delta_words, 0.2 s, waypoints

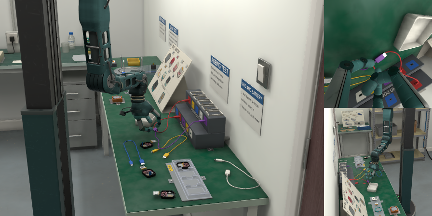R -34 739 1750, 45 83 34, 51 -55 66, 21, tips 0 -18 146, -18 -11 98, -15 9 153. Base. Camera 775, 0 35 94, 100 -1 0

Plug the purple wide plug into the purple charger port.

R right 6 down 10 away 2 cw 1 tipleft 1 open 1t500500500i500500501m500501500 B500500500
